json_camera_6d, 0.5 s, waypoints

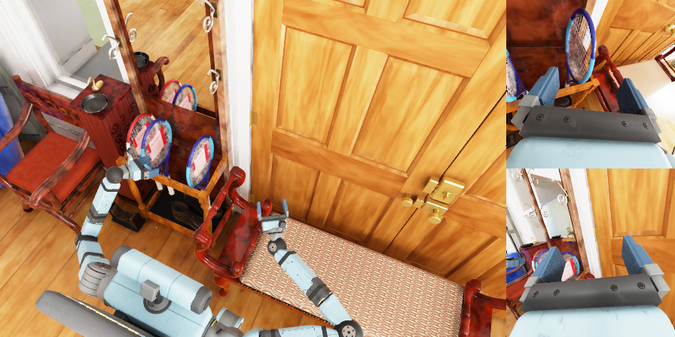R 74 144 1548, -12 -97 22, 99 -10 9, 94. L -479 -11 1796, 79 -24 56, 59 55 -60, 94. Camera 2440, 2 -57 -82
{"right": {"position": [0.074, 0.144, 1.548], "rotation": [0.068, -0.232, -0.970, 0.990, -0.101, 0.094], "gripper": 0.094}, "left": {"position": [-0.479, -0.011, 1.796], "rotation": [0.166, -0.804, -0.571, 0.587, 0.546, -0.598], "gripper": 0.094}}

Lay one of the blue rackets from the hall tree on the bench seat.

{"right": {"position": [0.074, 0.143, 1.548], "rotation": [0.068, -0.232, -0.970, 0.990, -0.102, 0.094], "gripper": 0.094}, "left": {"position": [-0.542, -0.121, 1.860], "rotation": [0.230, -0.859, -0.457, 0.833, 0.417, -0.364], "gripper": 0.067}}
